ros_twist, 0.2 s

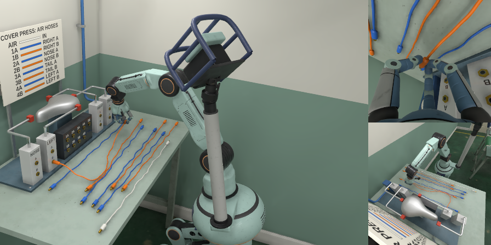R 537 -222 69, 2 -38 -93, 99 16 -5, 7, tips 0 -24 146, 2 1 145, -7 1 148. Base. Camera -205 1296 919, 23 -87 -44, -95 -30 10

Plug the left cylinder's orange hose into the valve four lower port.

twist: {linear: {x: 0.010, y: 0.099, z: 0.075}, angular: {x: 0.06, y: -0.03, z: 0.74}}
gripper: {position: 0.019}
thumb: {thumb_x: 0.000, thumb_y: 0.000, thumb_z: 0.000}
index: {index_x: 0.000, index_y: 0.000, index_z: 0.000}
middle: {middle_x: 0.000, middle_y: 0.000, middle_z: 0.000}
cmd_vel: {linear: {x: 0.000, y: 0.000}, angular: {z: 0.00}}
